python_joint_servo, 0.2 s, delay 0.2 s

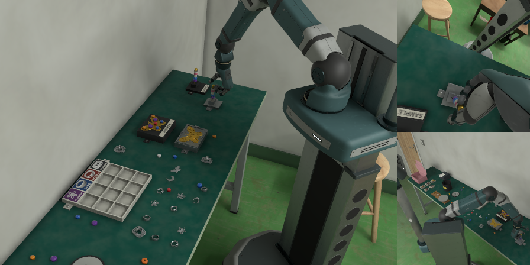R joints 84 58 90 31 166, 110 -559 87, 20 -57 -80, -27 75 -60, 17, tips 15 6 125, 20 36 110, 5 39 105. Torso joints 777. Base. Camera 965 846 1083, -39 -70 -60, -89 45 6
arm.servo_j([1.470, 1.019, 1.579, 0.540, 2.901])
arm.gripper.move(0.017)
arm.move_thumb(0.015, 0.006, 0.125)
arm.move_index(0.020, 0.036, 0.110)
arm.move_middle(0.005, 0.039, 0.105)
torso.move(0.777)
base.move(0.000, 0.000, 0.000)

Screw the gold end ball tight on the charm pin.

arm.servo_j([1.488, 1.015, 1.590, 0.534, 2.725])
arm.gripper.move(0.020)
arm.move_thumb(0.015, 0.003, 0.125)
arm.move_middle(0.005, 0.040, 0.105)
